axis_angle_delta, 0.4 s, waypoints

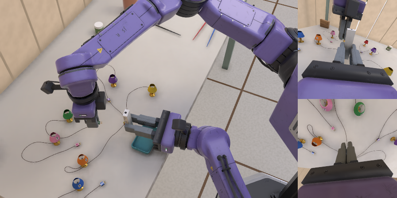R 580 -305 66, -3 -5 -100, -33 -94 6, 7. L 486 -261 71, 80 -59 -3, -59 -80 11, 19. Camera 590 196 774, -20 -58 -79, -94 33 -1

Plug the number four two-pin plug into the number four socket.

right position: -3.2 4.4 1.2; rotation: -0.14 0.11 -0.98 18.3; gripper: 0.0
left position: 0.0 0.0 0.0; rotation: -0.78 -0.52 -0.35 0.2; gripper: 0.0
